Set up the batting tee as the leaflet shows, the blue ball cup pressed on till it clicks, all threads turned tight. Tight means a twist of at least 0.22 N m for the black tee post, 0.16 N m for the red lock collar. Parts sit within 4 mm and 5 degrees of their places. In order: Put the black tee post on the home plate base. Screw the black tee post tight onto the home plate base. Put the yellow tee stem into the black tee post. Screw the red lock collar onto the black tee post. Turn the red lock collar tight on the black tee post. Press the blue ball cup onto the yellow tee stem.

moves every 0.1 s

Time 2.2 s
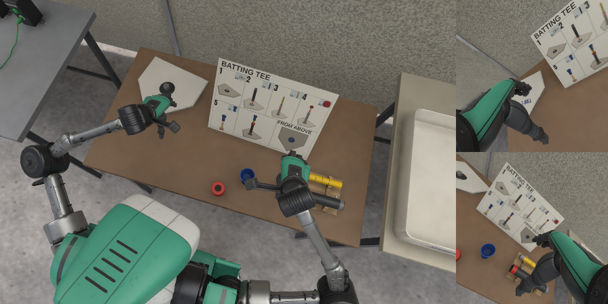C571 R542698296500600499526501597096t515488623i521606624m504606625r487607622l472604602e573700215 L453706346500600500475500403096t515512623i521394624m504394625r487393622l472396602e371693307

hold
R500497499 L500496499
R499490498501500500500e500495502 L499489498501500500500e504501502
R499482497e499489502 L499481497e506498501
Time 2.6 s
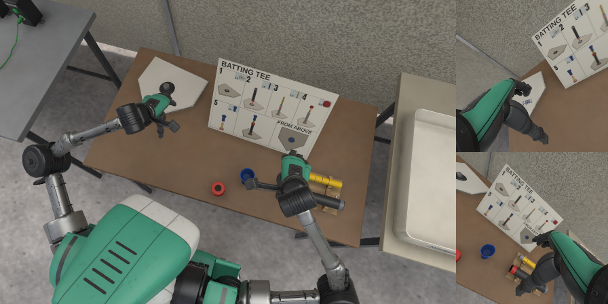C571 R542695295500600500526500597096t515488623i521606624m504606625r487607622l472604602e573700216 L453702346500600501475501403096t515512623i521394624m504394625r487393622l472396602e371694307

R499475496e498483502 L500474497e508492499
R500475497e498482504 L500475498501500500500e508491498
R500475499e497479501 L500475499e507486496
R500479500e497478497 L500479500e504484494
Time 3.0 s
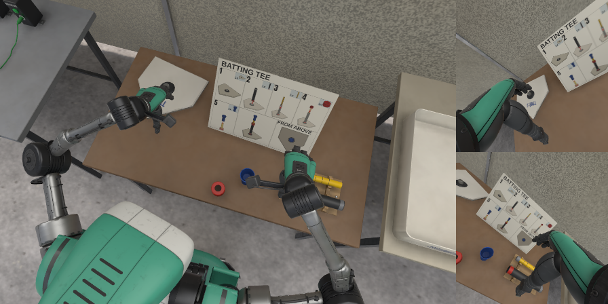C571 R542684294500600500526500597096t515488623i521606624m504606625r487607622l472604602e572692217 L453691345500600502475502403096t515512623i521394624m504394625r487393622l472396602e375689306

R499480500501500499500e498478495 L499481499e503484494
R500479500e497478496 L500479499e503483493
R500479500500500500500e497478496 L500479500e503482493
R500479500e497478497 L500479500e503482493
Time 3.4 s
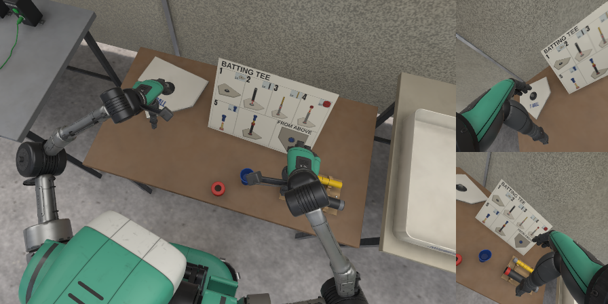C571 R542676294501600501526499597096t515488623i521606624m504606625r487607622l472604602e571682215 L453682345500600502475502403096t515512623i521394624m504394625r487393622l472396602e376681303

R500482500e497479496 L500482500e503484493
R500481501e497478496 L500481501e504483493
R500479501e497477497 L500480501e504482493
R500481500e497479498 L500482501e504484493
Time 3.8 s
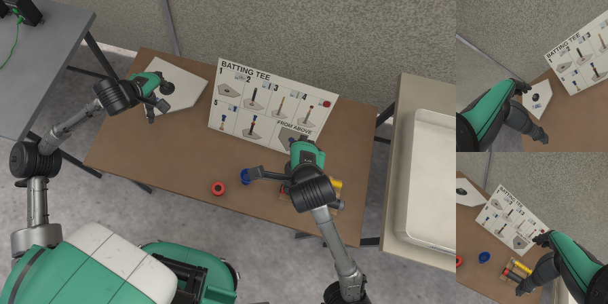C571 R542668295501600500526499597096t515488623i521606624m504606625r487607622l472604602e570673214 L453675345500600502475502403096t515512623i521394624m504394625r487393622l472396602e378674300

R500482501e497480498 L501482501499500500500e506485493
R501482502499500500500e497479498 L501481501e507485493
R501485502e497480497 L500486501e506488493
R500491502e498486497 L500492501e505495495
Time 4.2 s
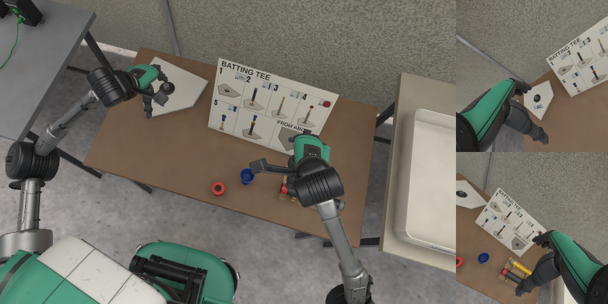C571 R542661295500600499526500597096t515488623i521606624m504606625r487607622l472604602e568665213 L453668346500600500475500403096t515512623i521394624m504394625r487393622l472396602e380668298

R500497502500500500500e499496500 L500499502e506503498
L500502502499500500500
L500500501
hold
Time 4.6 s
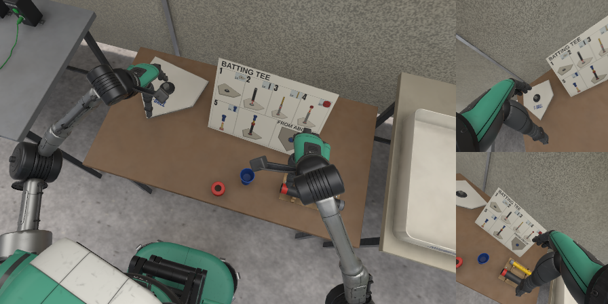C571 R542661296500600499525501597096t515488623i521606624m504606625r487607622l472604602e568664213 L453669346500600499475499403096t515512623i521394624m504394625r487393622l472396602e382669297

L500497498
hold
R500499499 B504499506
B511498515
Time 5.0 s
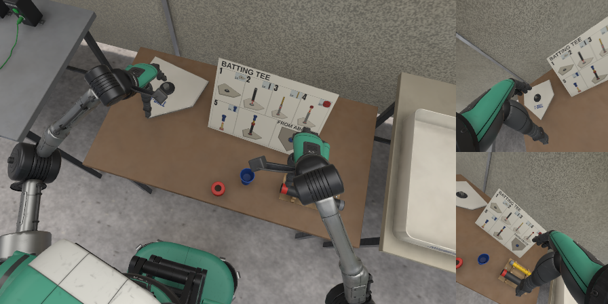C571 R541660297500600500524500597096t515488623i521606624m504606625r487607622l472604602e568664214 L452668346500600500476500403096t515512623i521394624m504394625r487393622l472396602e382669297

B518497526
B524496534
B530496542
B533495547
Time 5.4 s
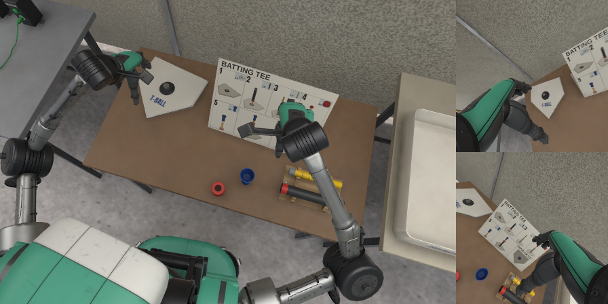C571 R534661318500600499514501599096t515488623i521606624m504606625r487607622l472604602e570664235 L440668358500600500487500401096t515512623i521394624m504394625r487393622l472396602e376669300

B534495549
B533495548
B531496544
B527496538
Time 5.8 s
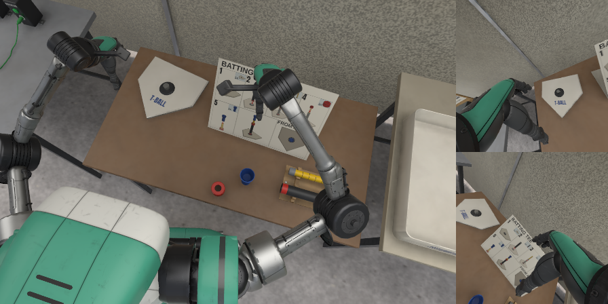C571 R523661340501600499502501600096t515488623i521606624m504606625r487607622l472604602e568664266 L424668368500600500498500400096t515512623i521394624m504394625r487393622l472396602e367669303

B521497530
B513497520
hold
hold
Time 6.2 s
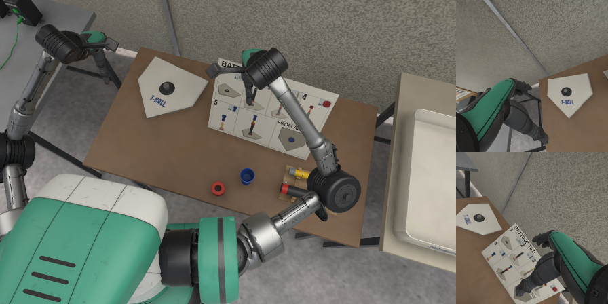C571 R516661351501600499496501600096t515488623i521606624m504606625r487607622l472604602e565664279 L416668373500600500505500400096t515512623i521394624m504394625r487393622l472396602e363669304

hold
hold
hold
hold
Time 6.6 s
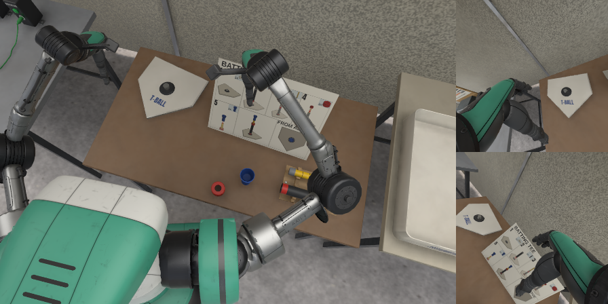C571 R516661350501600499496501600096t515488623i521606624m504606625r487607622l472604602e566664279 L416668372500600500505500400096t515512623i521394624m504394625r487393622l472396602e363669304

hold
hold
hold
hold
hold
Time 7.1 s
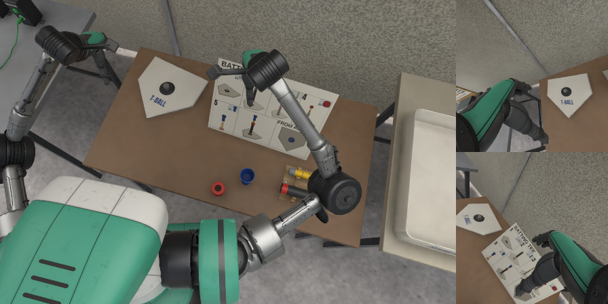C571 R516661350501600499496501600096t515488623i521606624m504606625r487607622l472604602e566664279 L416668372500600500505500400096t515512623i521394624m504394625r487393622l472396602e363669304

R507510496500501500500t500505501i500495501m500494500r500495500l500496502
R514521491500503500500t500511501i500489501m500489500r500489500l500492504
R522533486499505500500t500511501i500488501m500488500r500488500l500492504
R526541484499508499500t500512500i500488500m500488500r500488500
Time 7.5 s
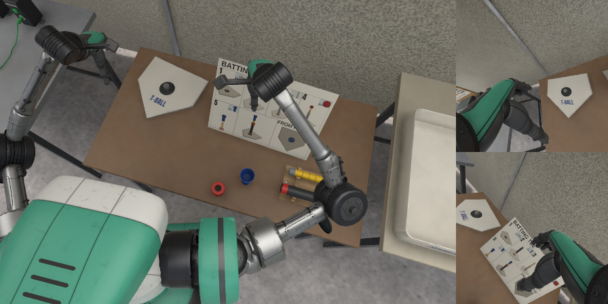C571 R520667348501600499499501600087t515496624i521597626m504598625r488599622l472599605e570666270 L416668372500600500505500400096t515512623i521394624m504394625r487393622l472396602e363669304

R530547482499509499500t500512500i500489500m500488500r500488500l501494503
R531548481499510499500t500505500i500501500m500497500r500494500l501493503
R532548480499510499500t500513500i500494500m500496500r500494500l500490502
R532547478499509499500t500502500i500498500m500498500r500498500l500495501
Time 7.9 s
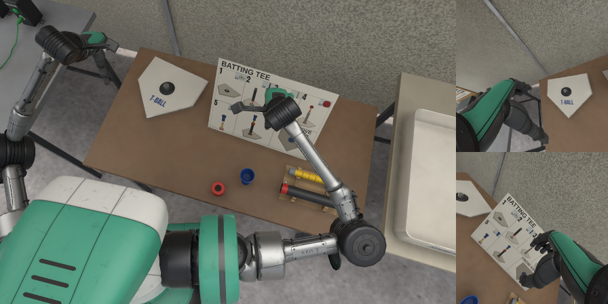C571 R534689339502600497514502599066t515508624i521589626m504588625r488587622l473589609e576665248 L416668372500600500505500400096t515512623i521394624m504394625r487393622l472396602e363669304

R533545476499508499500t500503500i500497500m500495500r500496500l500496500
R534544475499508500500t500502500i500499500m500499500e496488451
R535542473500507500500t501519497i500491499m500496499e492489453
R535541471501506499500t499500500i500499500m500498500
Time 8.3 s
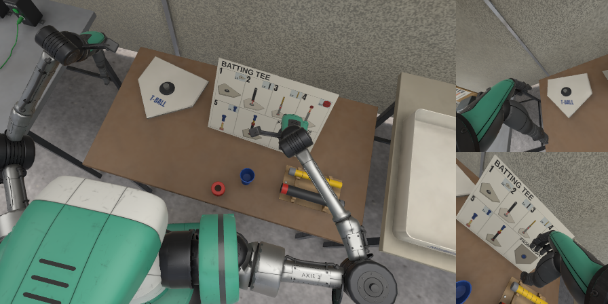C571 R546706330502600496524504597057t515512624i521585626m504585625r488583622l473585609e574660227 L416668372500600500505500400096t515512623i521394624m504394625r487393622l472396602e363669304

R535540469501505499500t500496500i500499500
R535538468500504500500
R536536466501503500500
R537535465501502500500e484492469
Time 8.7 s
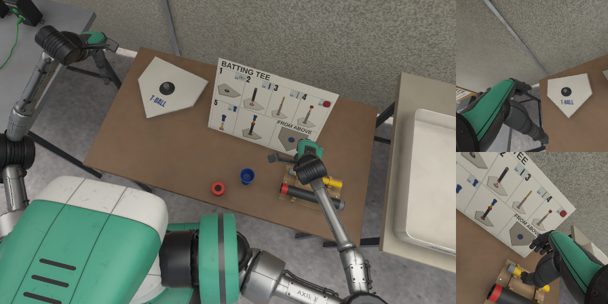C571 R563724315502600497530502595055t515512624i521582626m504582625r488583622l473585609e568654211 L416668372500600500505500400096t515512623i521394624m504394625r487393622l472396602e363669304

R537534463501501500500t500499500e484494472
R536533462502500500500
R534532461502499501500
R531530464502499501500e492478499
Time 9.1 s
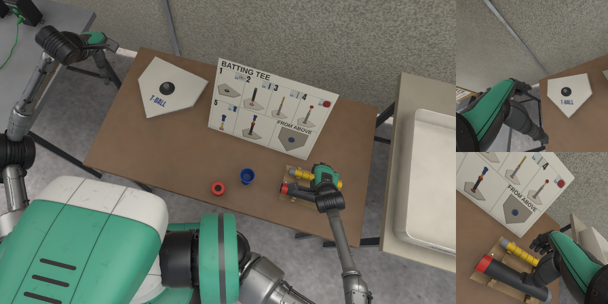C571 R577738299501600500530500595056t515512624i521582626m504582625r488583622l473585609e561650201 L416668372500600500505500400096t515512623i521394624m504394625r487393622l472396602e363669304

R524526472502499500500e499476511
R515522481501498500500e503483516
R507513491e503493511
Re502499504
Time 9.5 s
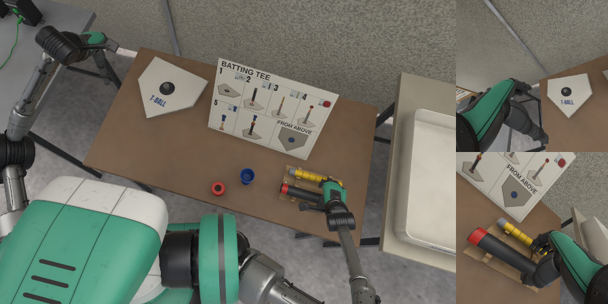C571 R584747290501600501528499596056t515512624i521582626m504582625r488583622l473585609e561643206 L416668372500600500505500400096t515512623i521394624m504394625r487393622l472396602e363669304

hold
hold
R500505499
R499511499
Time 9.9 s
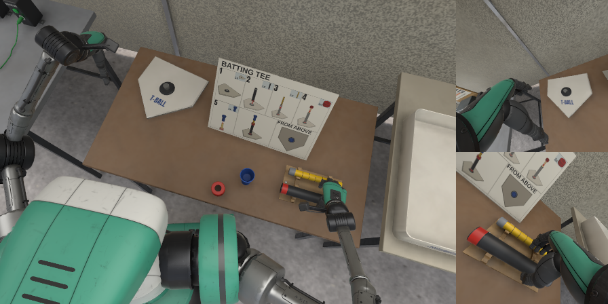C571 R585748290501600501528498596056t515512624i521582626m504582625r488583622l473585609e562644206 L416668372500600500505500400096t515512623i521394624m504394625r487393622l472396602e363669304

R498514500
R498514500
R499513499
R500511499
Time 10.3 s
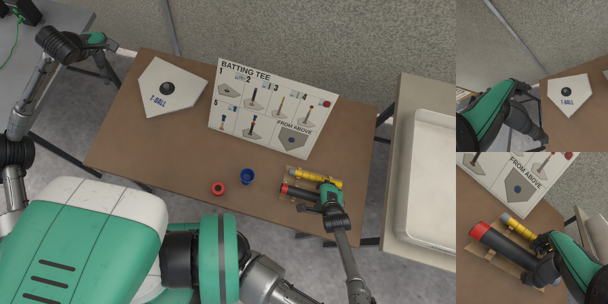C571 R584754290500600501528498596056t515512624i521582626m504582625r488583622l473585609e563651204 L416668372500600500505500400096t515512623i521394624m504394625r487393622l472396602e363669304

R500507500
hold
hold
hold
hold
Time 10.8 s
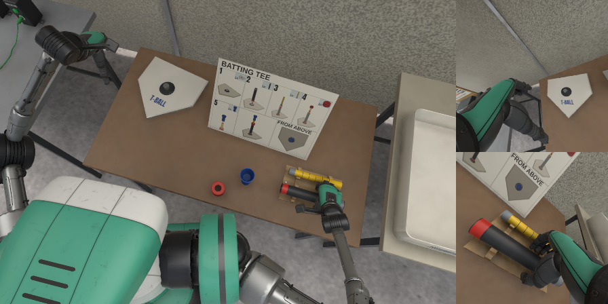C571 R584756290501600501528498596056t515512624i521582626m504582625r488583622l473585609e564653204 L416668372500600500505500400096t515512623i521394624m504394625r487393622l472396602e363668304

R500500499500500501500t500503500i500497500m500497500r500497500l500497500
R500501499t500508500i500492500m500492500r500492500l500492500
Rt500512500i500488500m500488500r500488500l500488500
Rt500511500i500488500m500488500r500488500l500488500
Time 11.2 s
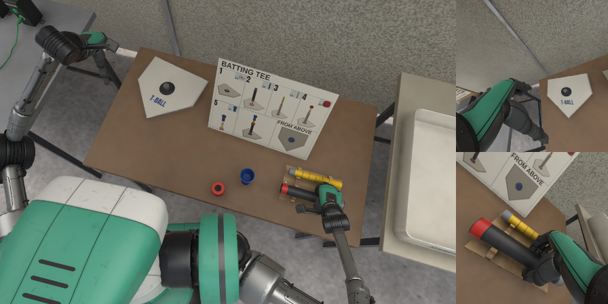C571 R584756289500600501528499596038t515520624i521573626m504573625r488574622l473575609e564652204 L416668372500600500505500400096t515512623i521394624m504394625r487393622l472396602e363669304

Rt500510500i500489500m500489500r500489500l500490500
Rt500499500i500499500m500499500r500494500l500495500
Rt501514497i500493498m500498499r500498499l500497500
R500498499t503531490i499486495m500494497r500496499
